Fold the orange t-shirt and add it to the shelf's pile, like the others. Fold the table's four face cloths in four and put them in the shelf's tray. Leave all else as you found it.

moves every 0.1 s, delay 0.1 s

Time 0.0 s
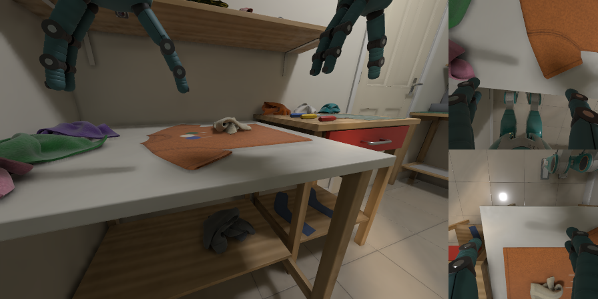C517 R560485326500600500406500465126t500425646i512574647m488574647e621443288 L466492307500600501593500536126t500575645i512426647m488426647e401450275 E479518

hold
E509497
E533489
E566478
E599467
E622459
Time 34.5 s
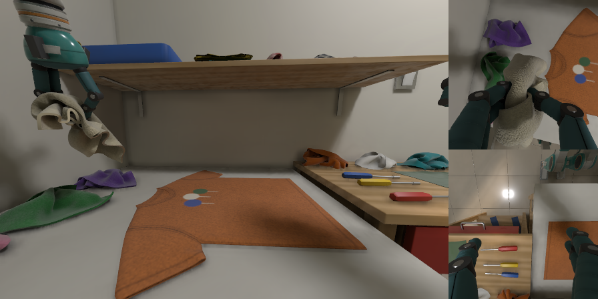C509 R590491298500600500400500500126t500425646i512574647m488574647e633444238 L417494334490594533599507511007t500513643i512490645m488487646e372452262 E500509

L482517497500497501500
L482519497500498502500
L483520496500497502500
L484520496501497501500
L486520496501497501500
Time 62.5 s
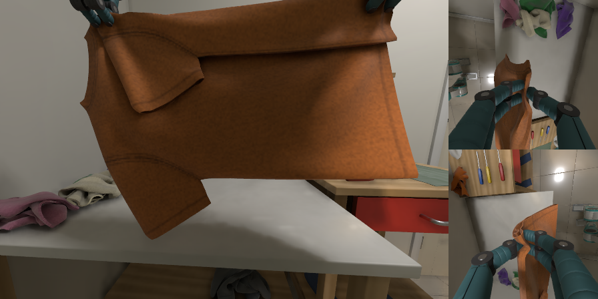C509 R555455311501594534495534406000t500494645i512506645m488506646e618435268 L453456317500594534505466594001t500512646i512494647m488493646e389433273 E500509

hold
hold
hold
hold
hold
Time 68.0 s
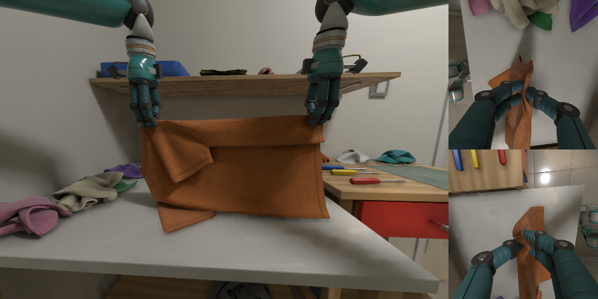C509 R558494348500599515494515401000t500494645i512506645m488506646e612452289 L456494354500599515506485599001t500512645i512494647m488493646e402450296 E500509

B551500500
B545500500
B533500500
B516500500
hold
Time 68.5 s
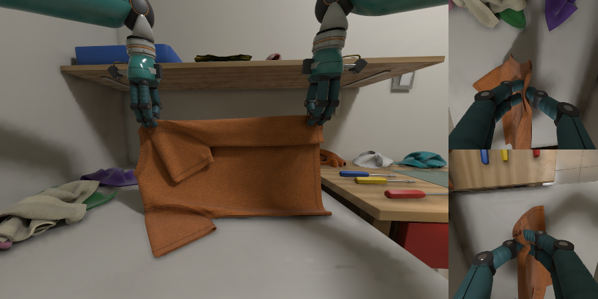C508 R554497344500599514494514401000t500494645i512506645m488506646e608453283 L452497351500599513506487599001t500512645i512494647m488493646e398452291 E500509

L500497495
hold
hold
hold
hold
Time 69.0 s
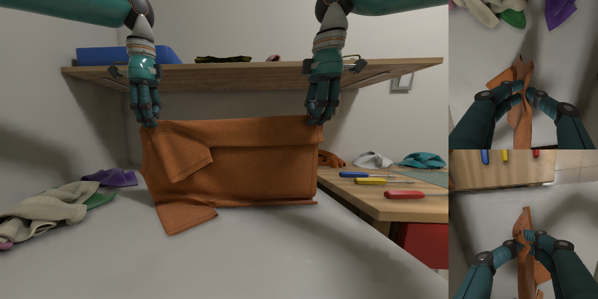C508 R554496343500599514494514401000t500494645i512506645m488506646e608453283 L452496350500599514506486599001t500512645i512494647m488493646e398452291 E500509

hold
hold
hold
hold
hold
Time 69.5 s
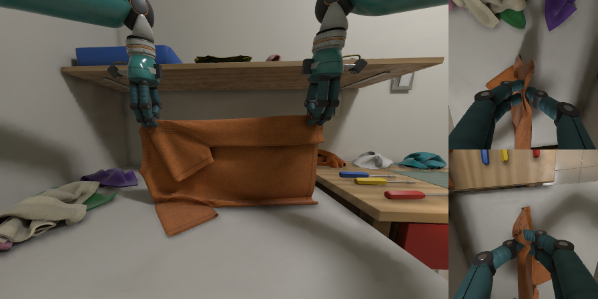C508 R554496342500599514494514401000t500494645i512506645m488506646e608453282 L452496349500599514506486599001t500512645i512494647m488493646e398452291 E500509

hold
hold
hold
hold
hold
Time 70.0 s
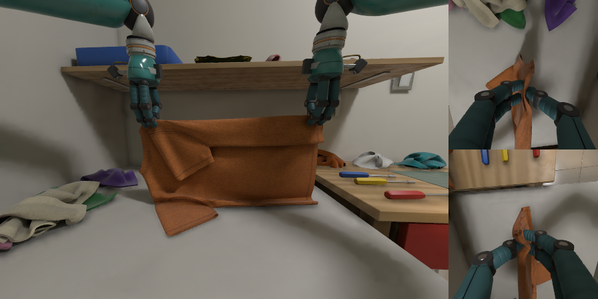C508 R554496342500599514494514401000t500494645i512506645m488506646e608453282 L452496349500599514506486599001t500512645i512494647m488493646e398452291 E500509

hold
hold
hold
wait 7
R500503500 L500503499
R500506499 L500506499
